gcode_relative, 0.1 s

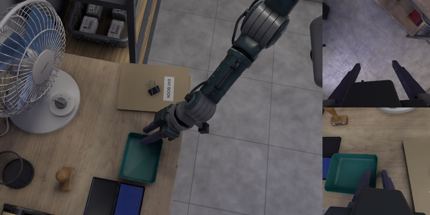R 428 -180 28, 46 -25 -85, -70 -69 -17, 27. L 305 298 245, 0 0 -100, 0 -100 0, 80. Camera 582 27 897, -25 -27 -93, -82 57 6

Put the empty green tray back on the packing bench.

T1 G91 G1 X-3.0 Y0.5 Z10.6
